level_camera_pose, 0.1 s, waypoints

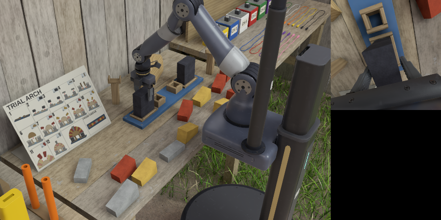R -94 1076 1586, 0 100 1, 81 1 -59, 66. Base. Camera 1197, 0 59 81, 100 -1 0
R477769646500600501581501441066 B500500500

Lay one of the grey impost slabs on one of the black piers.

R477756646
